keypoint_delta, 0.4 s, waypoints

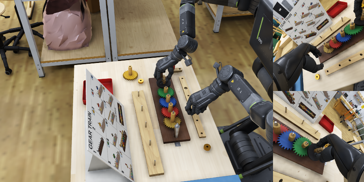R 118 1003 1101, 0 100 0, -99 0 -13, 12, tips 15 32 124, 24 59 125, 7 59 125, -10 40 63, -21 40 56. L 240 955 854, 0 100 0, 99 0 13, 28, tips 15 -25 125, 24 -68 125, 7 -69 125, -10 -40 66, -21 -39 60. Base. Camera 1084, -1 70 72, 100 2 0

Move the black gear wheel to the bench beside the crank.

R500445500487500498511500501t501513496i499494498m500495498r500500496l500500497 L500500500504500500496500499t500499500i500499500m500500500l500500500
